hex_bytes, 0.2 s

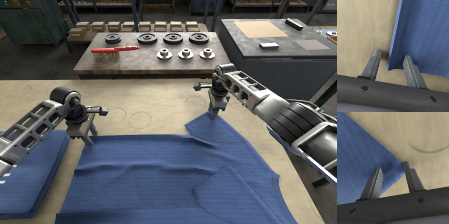R 193 532 463, -1 100 0, 1 0 100, 40. L -299 532 337, 0 100 0, 0 0 -100, 42. Base. Head 0 49. Camera 1347, 0 75 66, 100 0 0

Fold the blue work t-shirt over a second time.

80480080A7F87F77FEA3E8008008008008008009E6800800800800800
